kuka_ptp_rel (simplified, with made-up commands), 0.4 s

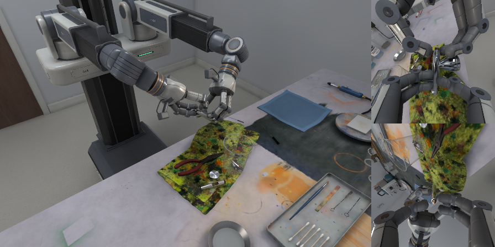R joints -1 91 165 46 -75 145, 700 12 136, 26 70 -67, -78 -26 -58, 15, tips 0 -17 130, 12 15 131, -12 15 130. L joints 4 86 171 52 -72 -22, 718 34 101, 32 -73 -60, -91 -6 -42, 5, tips 0 14 130, 12 -7 131, -12 -7 131. Torso joints 596. Camera 1149 -351 543, -65 44 -62, 59 81 -3

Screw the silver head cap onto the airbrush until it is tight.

R: PTP_REL {A1 0.30, A2 -0.42, A3 -3.1, A4 0.74, A5 0.19, A6 -36.47}
R: GRIP(14.5)
L: GRIP(0.0)
